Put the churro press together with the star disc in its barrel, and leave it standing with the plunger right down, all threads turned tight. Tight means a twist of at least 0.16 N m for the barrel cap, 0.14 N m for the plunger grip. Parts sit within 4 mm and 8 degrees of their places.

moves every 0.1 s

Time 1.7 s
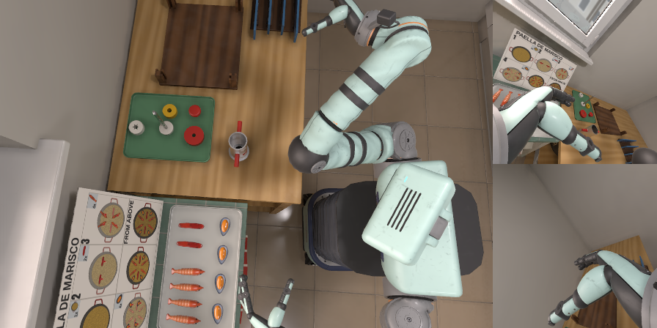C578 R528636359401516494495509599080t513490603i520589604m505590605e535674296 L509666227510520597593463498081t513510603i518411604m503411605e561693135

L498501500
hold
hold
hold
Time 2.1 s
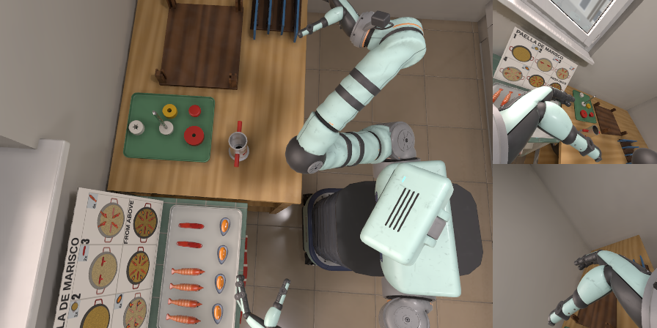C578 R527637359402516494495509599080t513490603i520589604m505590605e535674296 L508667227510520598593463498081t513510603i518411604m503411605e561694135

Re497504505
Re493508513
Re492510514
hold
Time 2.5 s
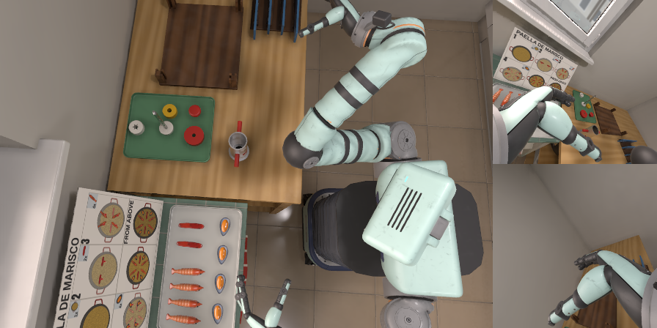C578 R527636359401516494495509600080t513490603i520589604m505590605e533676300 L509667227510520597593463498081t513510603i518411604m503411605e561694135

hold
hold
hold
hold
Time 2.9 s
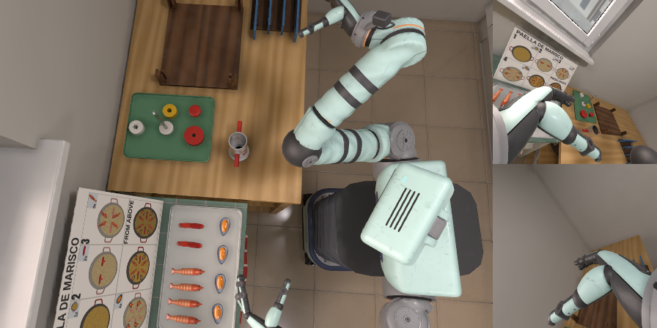C578 R527636359401516494495509599080t513490603i520589604m505590605e533676300 L509667227510520598593463498081t513510603i518411604m503411605e561694135

hold
B499496505
B496488514
B493478524
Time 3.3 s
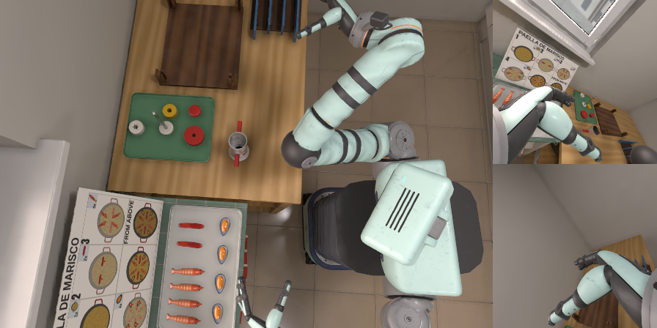C578 R525636358402516492493508599080t513490603i520589604m505590605e533676300 L509667226508519598593463500081t513510603i518411604m503411605e564694136

B491469534
B490460544
B488453552
B486447558
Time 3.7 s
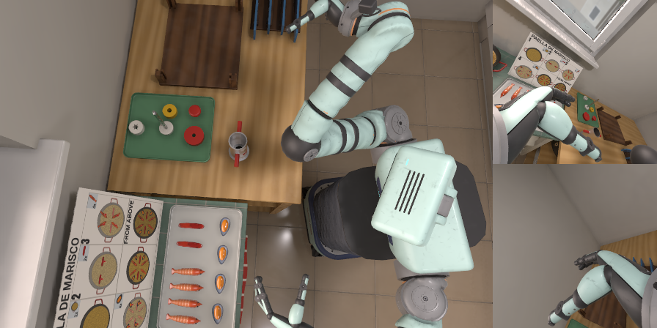C578 R518636361404516479480509598080t513490603i520589604m505590605e532676304 L519667228495520598592463512081t513510603i518411604m503411605e584694145

B485441564
B485438568
B484436571
B484435572
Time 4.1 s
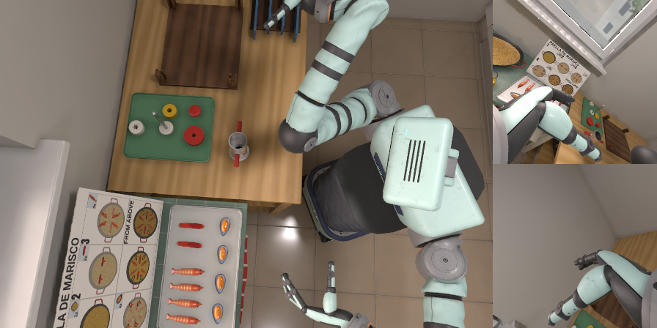C578 R504636362410516460461509592080t513490603i520589604m505590605e530676309 L533667232475520595588463531081t513510603i518411604m503411605e614694164

B484435571
B485437568
B486442564
B486447559
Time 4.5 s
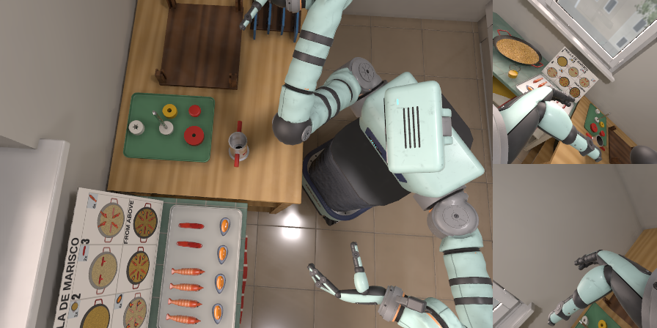C578 R490637361420516442442509581080t513490603i520589604m505590605e527676314 L545667240456520587579463549081t513510603i518411604m503411605e639694189

B488453551
B490460543
B491469535
B493478525
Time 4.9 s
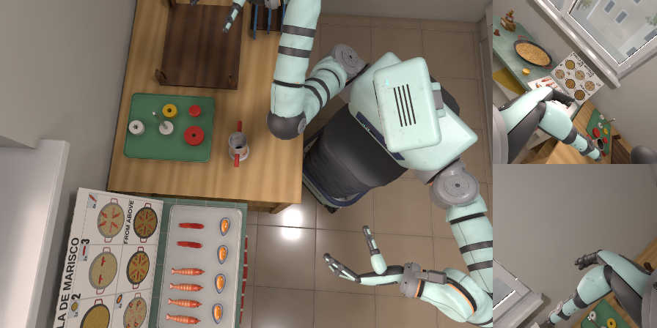C578 R481637358429516431432509573080t513490603i520589604m505590605e524676317 L552667246444520580572463559081t513510603i518411604m503411605e653694209

B497487514
hold
hold
hold
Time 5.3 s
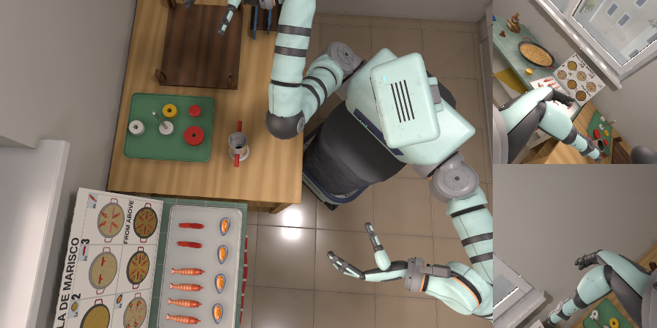C578 R479637357431516430430509571080t513490603i520589604m505590605e524676317 L554667246442520579570463561081t513510603i518411604m503411605e655694213

hold
hold
hold
hold
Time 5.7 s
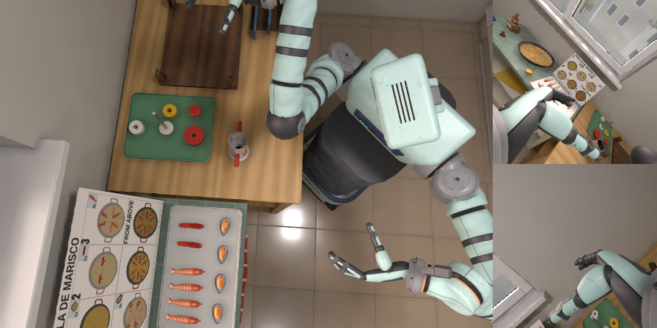C578 R480636357431516430430509571080t513490603i520589604m505590605e524676317 L554667246442520579570463561081t513510603i518411604m503411605e655694212

hold
hold
hold
R501498502
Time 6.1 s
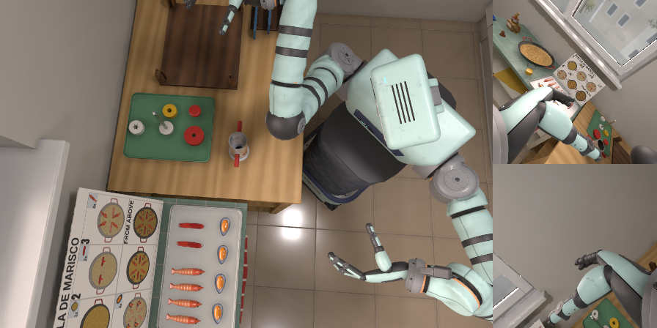C578 R480636357431516430430509571080t513490603i520589604m505590605e524676317 L554667246442520579570463561081t513510603i518411604m503411605e655694212

R500493503503500503500
R500482503508501510500
R501469502515501517500e480508512
R503458499524501522500e472509519
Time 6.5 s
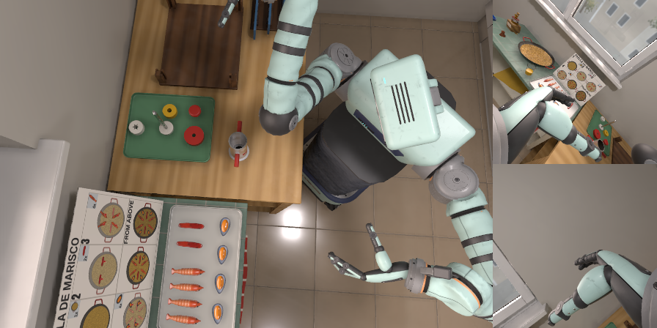C578 R480627357427516433432483571080t513490603i520589604m505590605e520677320 L554667246442520579570463561081t513510603i518411604m503411605e655694212

R504452492532502527500e467510527
R506451481541501530500e463513534
R504459464550500530500e462516541
R496474448558499528500e462519549
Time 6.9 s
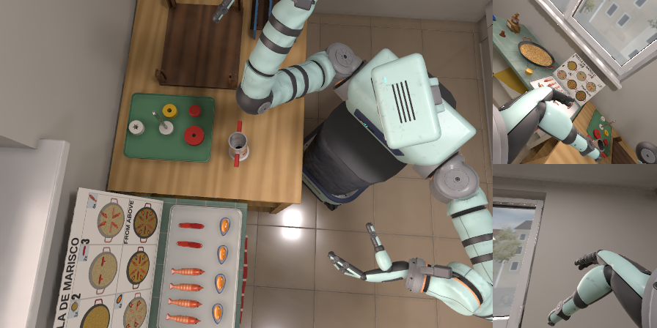C578 R481609348419522446450426545080t513490603i520589604m505590605e505680335 L554667246442520579570463561081t513510603i518411604m503411605e655694212

R483498436564496523500e465519557
R468527433567493515500e470520562
R453556441566490506500e477518568
R443581460562487496500e485516571
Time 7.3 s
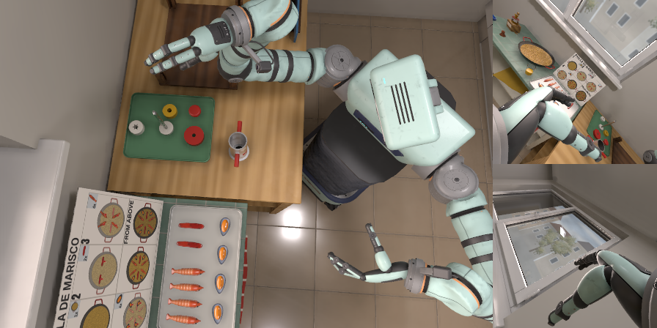C578 R468621321414545475470416454080t513490603i520589604m505590605e493687361 L554667246442520579570463561081t513510603i518411604m503411605e655694212

R439598485555485486500e494512571
R443604511545486479500e502509566 Le499500501
R452600533534488475500e509506560 Le498502499
R462590547524490473500e513504552
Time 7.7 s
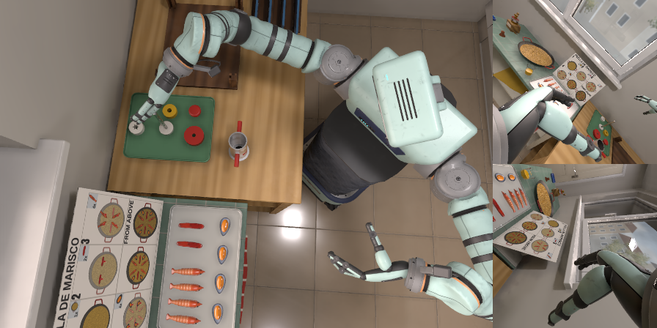C578 R444666324433575502470476408080t513490603i520589604m505590605e493691391 L554667247442520579571463561081t513510603i518411604m503411605e655693213

R473574554514494474500e515500543
R482556554507498477500e516498535
R489539548502500482500e515496527
R495526539500501488500e512496519
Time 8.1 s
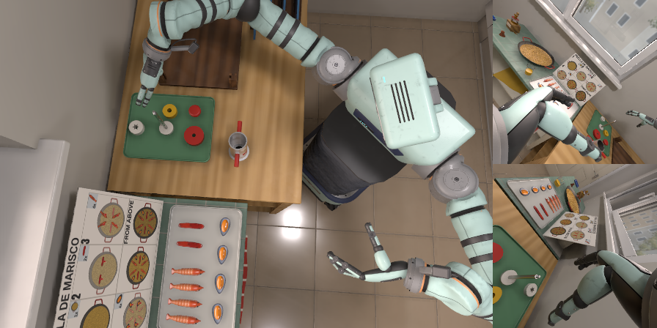C578 R435693346461592510471498404080t513490603i520589604m505590605e501690408 L554667246442520579570463561081t513510603i518411604m503411605e654694212

R498515525500501493500
R499506511500501496500
hold
hold
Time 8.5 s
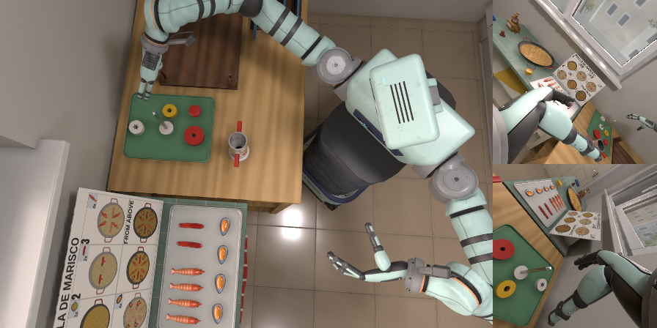C578 R434698353468594510469500405080t513490603i520589604m505590605e503690412 L554667246442520579570463561081t513510603i518411604m503411605e654694212

hold
R502498501
hold
R497501498500499500500t500505501i500492501m500494500 L498502503499501500500t500495501i500505501m500506500
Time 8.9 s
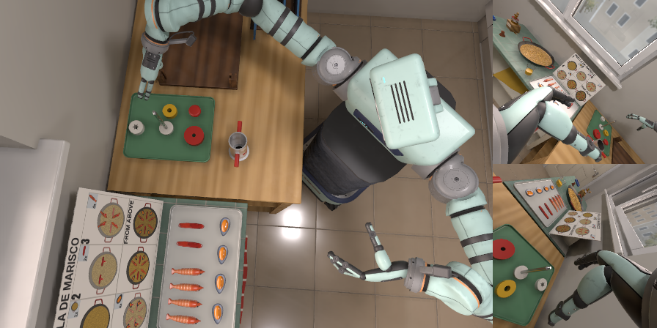C578 R434698353468594510469500405080t513490603i520589604m505590605e503690412 L554667247442520579570463561081t513510603i518411604m503411605e654694212

R490506495t500510501m500489500 L491507507497504501500t500489501i500511501m500511500
R479514490500498500500t500508501 L481515512495507503500t500489501i500512501m500512500
R468521485500498499500t500506500i500496500m500495500 L471524519493511503500t500488500i500512500m500512500
R463527483500498499500t500504500 L465528523492513504500t500489500i500511500m500512500
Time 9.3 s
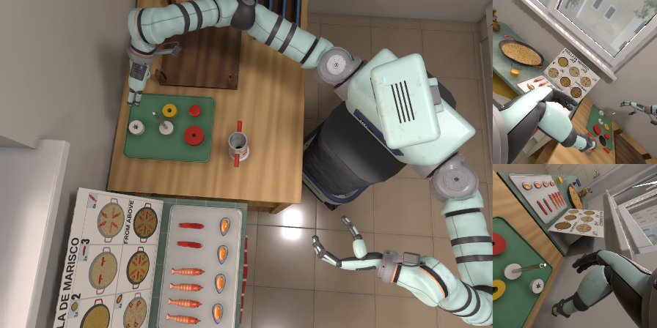C578 R423706348470595509472500404068t513499604i520580605m505579605e497694403 L544676253453526584579471554059t513497605i518426606m503425605e644699210

R464531483499497500500t500512501i500493501m500495500 L463529524491514505500t500488500i500511500m500512500
R469533486t499500500i500499500m500499500 L464530526490514505500t500497500i500503500m500505500
R476534490500499501500t500498500 L465530527490514504500t500491499i500504499m500502499
R482536493 L465530526490514504500t500499500i500503500m500502500
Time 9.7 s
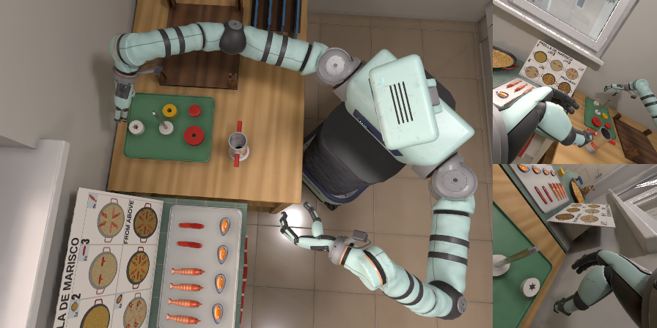C578 R409722342470595507475500403063t512502605i520578606m505578605e491700389 L527690265470536588591483538042t513488604i518433605m503433605e624709211

R487538494 L464530526491514505500t500496500i500505500m500505500
R491538496i500501500 L463530526491513505500t500496500m500502500
R494537498500500500500 L463530526490513505500t501482497i500511498m500505499
R496531499 L463530526490513505500t500499500i500501500m500501500
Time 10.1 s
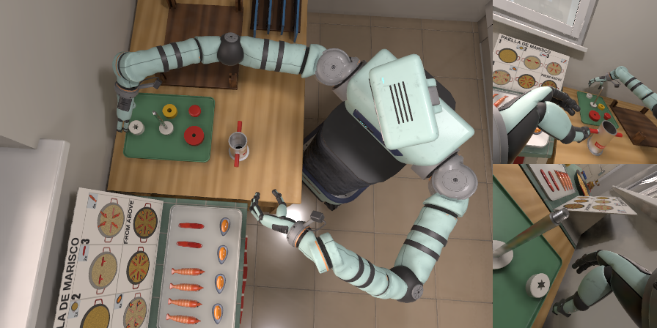C578 R405738341470595507475500403065t513500605i520579605m505578605e489708384 L513703275484546587597493521032t513482604i518439605m504436605e604717219

R498522499 L464530526490513505500t500502500
R500512499 L466530525491513504500
R502503500 L468531525492512504500
L474532523493510504500i500499500
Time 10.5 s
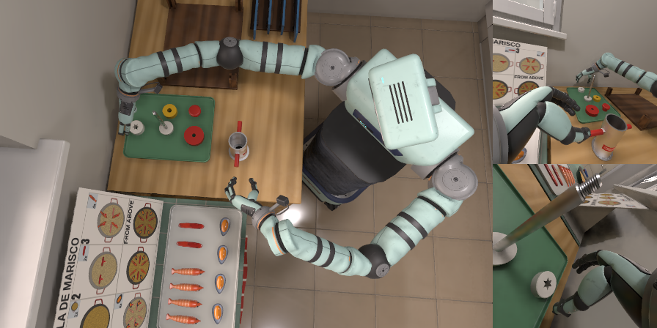C578 R403745340470595507475500403065t513500605i520579605m505578605e489711383 L496719288500558582600501499033t513484604i518438605m504437605e587723233

L482534520494506503500
L490530516496503502500
L497521510
L500512505
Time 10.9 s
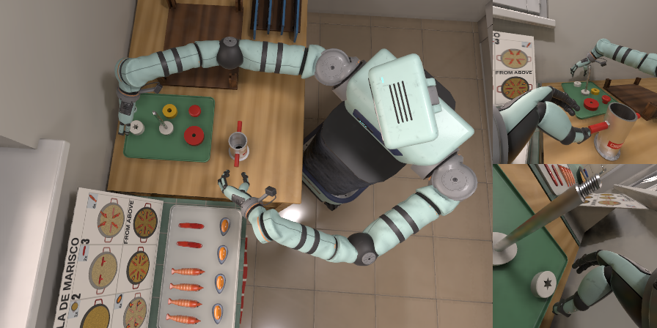C578 R403745340470595507475500403065t513500605i520579605m505578605e489711383 L492731293503562579600503494034t513484604i518437605m504437605e582728240

L501504502500500500500
R503498500
L502498500
hold
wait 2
